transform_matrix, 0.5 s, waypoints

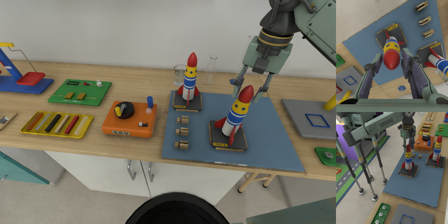R 616 -169 235, 0 0 -100, 43 90 0, 44. Base. Camera 234 11 539, 67 10 -74, 14 -99 0
matrix: -0.901 0.434 0.001 0.616 0.434 0.901 0.002 -0.169 0.000 0.002 -1.000 0.235; gripper: 0.044
base: 0.000 0.000 0.000

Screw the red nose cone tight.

matrix: -0.945 -0.327 0.002 0.616 -0.327 0.945 -0.001 -0.169 -0.002 -0.002 -1.000 0.235
